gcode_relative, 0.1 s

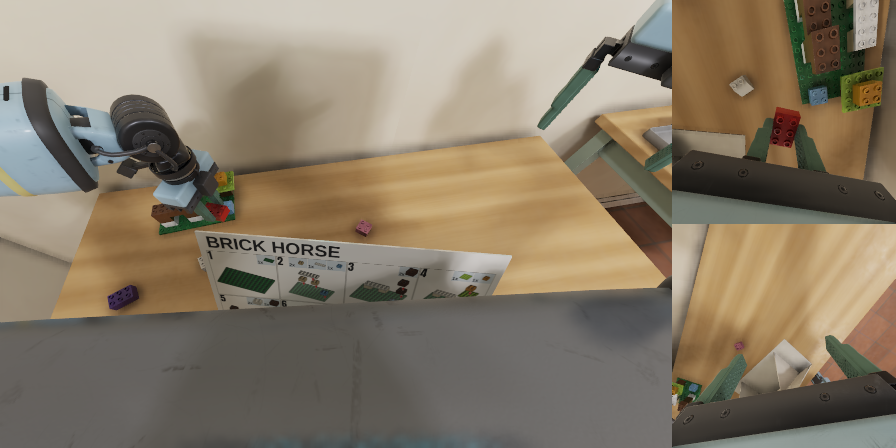R 400 -339 352, 0 0 -100, -65 -76 0, 110. L 481 251 115, 1 -1 -100, 97 -26 1, 31. Base. Head -3 60. Camera 181 -3 551, 50 -3 -87, -5 -100 0

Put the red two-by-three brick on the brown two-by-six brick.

T2 G91 G1 X7.3 Y21.5 Z7.0 A0.2 B-0.1 C4.1 S0.2
